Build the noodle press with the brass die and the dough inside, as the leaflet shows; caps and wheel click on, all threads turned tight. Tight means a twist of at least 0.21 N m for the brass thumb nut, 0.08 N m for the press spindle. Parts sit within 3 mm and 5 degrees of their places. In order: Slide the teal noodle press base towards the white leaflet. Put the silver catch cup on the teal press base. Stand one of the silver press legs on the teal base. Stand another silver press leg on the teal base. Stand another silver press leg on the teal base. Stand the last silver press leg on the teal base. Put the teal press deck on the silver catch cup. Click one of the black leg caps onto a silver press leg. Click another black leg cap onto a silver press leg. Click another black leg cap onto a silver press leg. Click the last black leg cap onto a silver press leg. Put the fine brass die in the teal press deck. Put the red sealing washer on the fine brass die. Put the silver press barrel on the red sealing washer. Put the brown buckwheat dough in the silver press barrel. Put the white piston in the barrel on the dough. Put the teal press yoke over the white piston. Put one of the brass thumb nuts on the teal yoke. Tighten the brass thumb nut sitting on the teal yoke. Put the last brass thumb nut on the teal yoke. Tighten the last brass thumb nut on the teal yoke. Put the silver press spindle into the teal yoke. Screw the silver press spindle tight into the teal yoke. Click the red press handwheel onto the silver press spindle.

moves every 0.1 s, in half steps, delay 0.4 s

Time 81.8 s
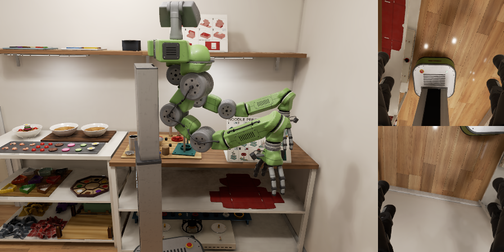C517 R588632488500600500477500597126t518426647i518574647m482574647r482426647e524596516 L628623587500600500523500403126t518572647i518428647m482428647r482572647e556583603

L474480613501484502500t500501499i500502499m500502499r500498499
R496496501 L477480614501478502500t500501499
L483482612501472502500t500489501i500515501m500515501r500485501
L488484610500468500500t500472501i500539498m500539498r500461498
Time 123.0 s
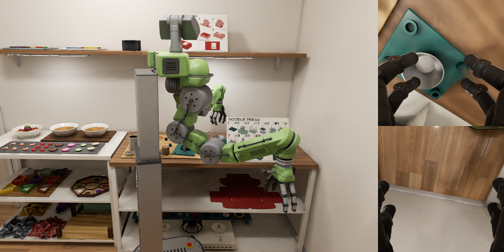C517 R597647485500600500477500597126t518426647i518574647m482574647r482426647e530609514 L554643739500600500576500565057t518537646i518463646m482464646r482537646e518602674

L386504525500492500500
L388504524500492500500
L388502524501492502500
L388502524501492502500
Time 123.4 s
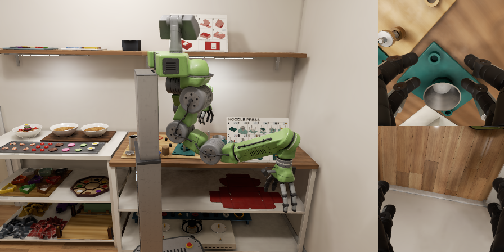C517 R597647485500600500477500597126t518426647i518574647m482574647r482426647e530609514 L531644745500600500572500569057t518537646i518463646m482464646r482537646e507604675

L390502524500492500500
L394502523500492500500
L409502518501494502500
L431500513501496502500
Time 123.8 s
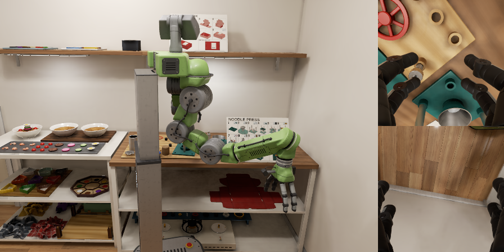C517 R597647485500600500477500597126t518426647i518574647m482574647r482426647e530609513 L510645749500600500569500573057t518537646i518463646m482464646r482537646e499604676

L462500506
hold
hold
hold
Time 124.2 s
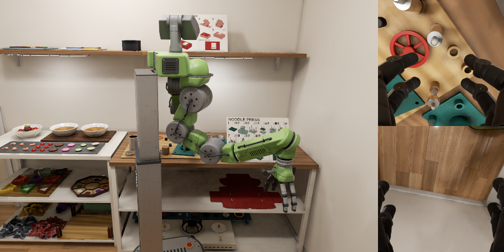C517 R597647485500600500477500597126t518426647i518574647m482574647r482426647e530609513 L489646754500600500565500576057t518537646i518463646m482464646r482537646e488602680

hold
L499524498t500498500i500503500m500503500r500497500
L497548499t500492500i500508500m500508500r500492500
L497560497t500488500i500512500m500512500r500488500
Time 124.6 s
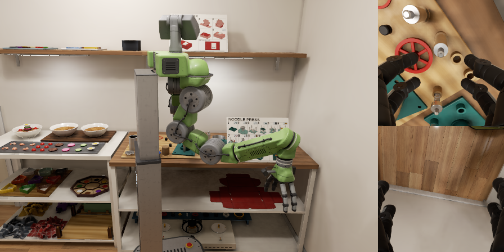C517 R597647485500600500477500597126t518426647i518574647m482574647r482426647e530609513 L487646755500600500564500576057t518537646i518463646m482464646r482537646e488602680

L499552496502498499500t500489500i500512500m500512500r500488500
L499532496t500489500i500512500m500512500r500488500
L499510498502500499500t500489500i500512500m500512500r500488500
Lt500489500i500512500m500511500r500488500
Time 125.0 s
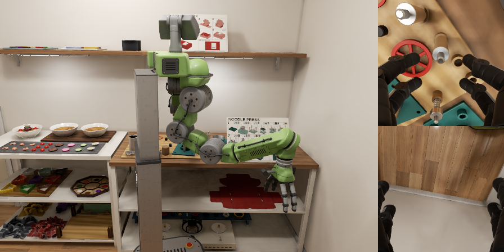C517 R597647485500600500477500597126t518426647i518574647m482574647r482426647e530609513 L487655755500600499564501576045t518530646i518469647m482470646r482531647e488605679

Lt500497499i500506498m500506498r500494498
Lt500488494i500520491m500517492r500483492
L499496496t500478488i500533481m500528483r500472483
L499482498t500473486i500536478m500530481r500470481
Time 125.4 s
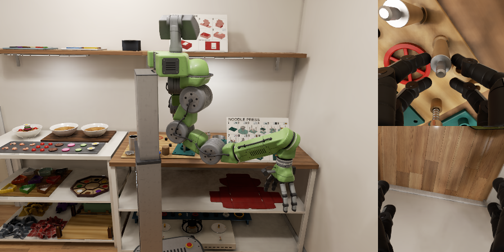C517 R597647485500600500477500597126t518426647i518574647m482574647r482426647e530609513 L487659755500600500564500577021t518518646i518481647m482482647r482518647e488607678

L497466499t500472486i500537478m500525485r500475485
L499454496i500537479m500524486
L503448495
L514454491t501474487
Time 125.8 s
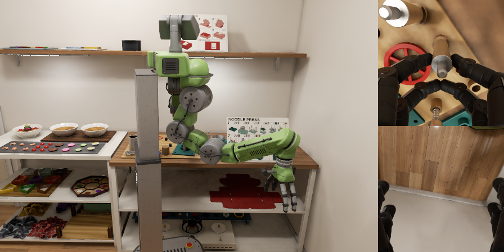C517 R597647485500600500477500597126t518426647i518574647m482574647r482426647e530609513 L487658755500600500564500577017t518517646i518484646m482495641r482505641e488607678

L527466485
L551482476e523510487
L572494469e531518480
L589502462e538520475
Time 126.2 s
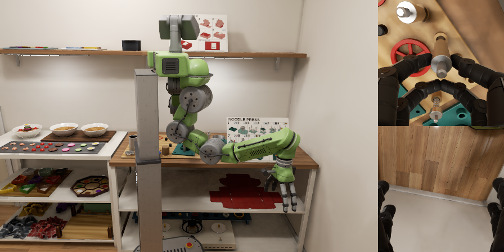C517 R597647485500600500477500597126t518426647i518574647m482574647r482426647e530609513 L488649754500600501564500577017t518516646i518483646m482495641r482505642e488604679

L596502458
L597504455
L596504458
L596502458
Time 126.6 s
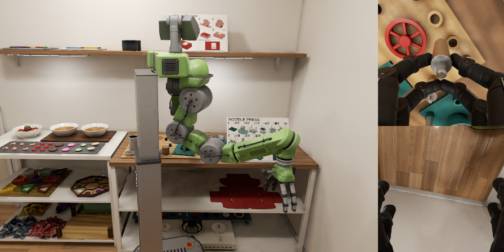C517 R597647485500600500477500597126t518426647i518574647m482574647r482426647e530609513 L503647749500600501564500577017t519516646i518483646m482495641r482505642e494607675

L596502458
L594504458
L586504461
L566506471
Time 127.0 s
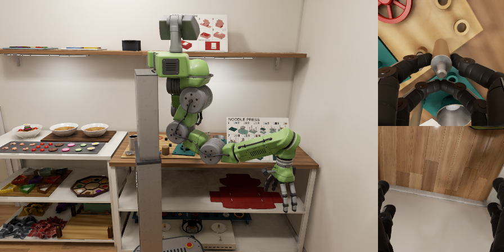C517 R597647485500600500477500597126t518426647i518574647m482574647r482426647e530609514 L523648740500600501564500577017t519516646i518483646m482495641r482505642e503610669

L542508481499498498500
L518506490
hold
hold
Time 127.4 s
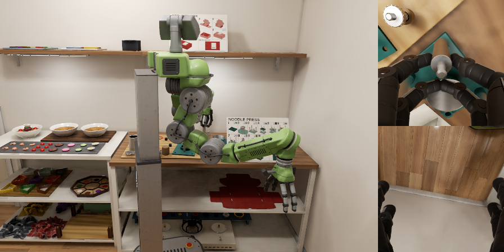C517 R597647485500600500477500597126t518426647i518574647m482574647r482426647e530609514 L540650733499600500564500577017t519516646i518483646m482495641r482505642e509611666

hold
L499498496
L499502496501500497500
L499508496
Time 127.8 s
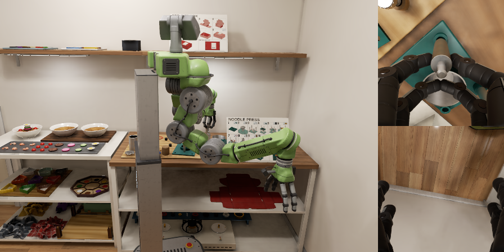C517 R597647485500600500477500597126t518426647i518574647m482574647r482426647e530609514 L544651731500600500563500577017t519516646i518483646m482495641r482505642e511612666

L497514497
L497516499
L497518499t499474486i501537479
L497520499i501537479
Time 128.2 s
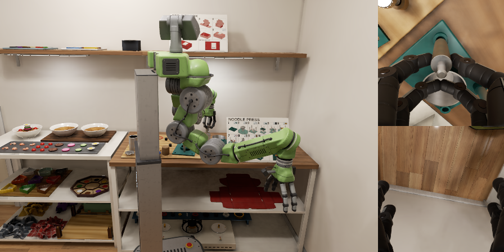C517 R597647485500600500477500597126t518426647i518574647m482574647r482426647e530609514 L544652731501600500563499577017t519516646i518483646m482495641r482505642e511613665

L499522498i501537479
L499514498i501537479
Li501537479
Li501537479
